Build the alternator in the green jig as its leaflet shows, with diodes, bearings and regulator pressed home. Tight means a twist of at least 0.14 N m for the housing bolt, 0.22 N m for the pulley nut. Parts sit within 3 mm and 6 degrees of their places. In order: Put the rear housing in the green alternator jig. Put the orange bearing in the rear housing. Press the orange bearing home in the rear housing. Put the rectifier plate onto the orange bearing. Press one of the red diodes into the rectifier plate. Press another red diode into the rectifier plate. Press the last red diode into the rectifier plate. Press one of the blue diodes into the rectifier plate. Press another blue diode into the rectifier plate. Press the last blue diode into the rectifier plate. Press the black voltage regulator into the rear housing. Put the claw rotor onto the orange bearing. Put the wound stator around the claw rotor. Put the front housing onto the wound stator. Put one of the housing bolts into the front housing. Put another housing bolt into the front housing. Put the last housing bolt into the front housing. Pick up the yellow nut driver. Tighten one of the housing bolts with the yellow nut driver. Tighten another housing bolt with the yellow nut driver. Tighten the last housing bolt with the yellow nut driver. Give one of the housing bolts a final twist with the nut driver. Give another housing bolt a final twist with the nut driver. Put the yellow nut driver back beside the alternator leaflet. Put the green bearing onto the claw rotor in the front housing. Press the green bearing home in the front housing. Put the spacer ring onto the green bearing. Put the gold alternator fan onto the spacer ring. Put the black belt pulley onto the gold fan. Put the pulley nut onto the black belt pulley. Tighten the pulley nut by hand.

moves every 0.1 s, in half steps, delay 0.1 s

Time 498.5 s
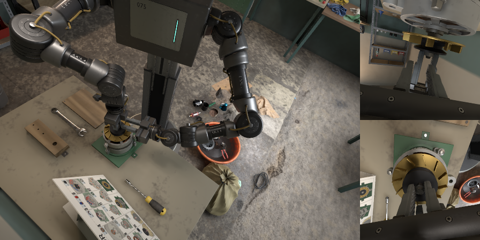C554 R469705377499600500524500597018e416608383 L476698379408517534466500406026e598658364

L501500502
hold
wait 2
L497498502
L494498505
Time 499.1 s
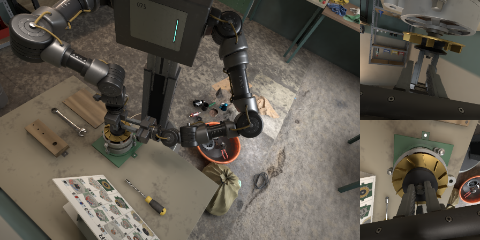C554 R469705377499600500524500597018e416608383 L476698379408517534466500406026e598658364

L488498507
L482500509
L480500510
L480500510
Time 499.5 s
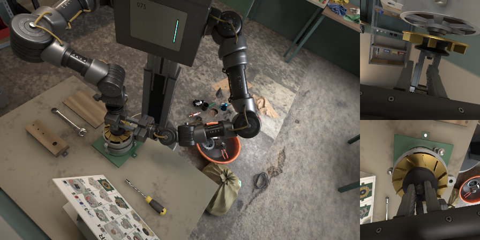C554 R469705377499600500524500597018e416608383 L472698380408517534466500406026e595659364

L485500506
L491500504
hold
hold
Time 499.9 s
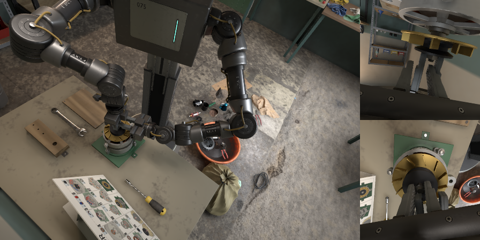C554 R469705377499600500524500597018e416608383 L470698381408517534466500406026e594660364

hold
L500502500
L500506500
L500512503
L500516503
L501518502
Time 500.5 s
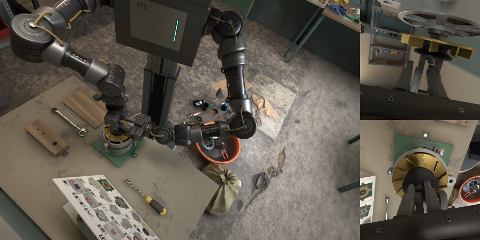C554 R469705377499600500524500597018e416608383 L470700381407517534466500406026e593661365

L503524500
R502500499 L503528500
R502504499 L503530500
R502508499
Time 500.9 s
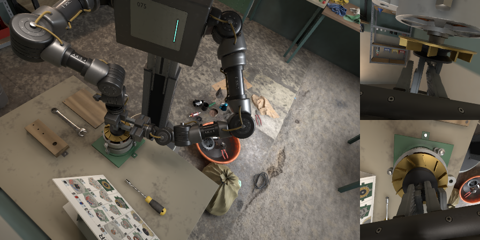C554 R469705377499600500524500597018e416608383 L469700381407514534466498406026e592663365

R502510499502502499500 L507530500503498490500
R502512499502514499500
R501512502500526500500
R501512502500534500500
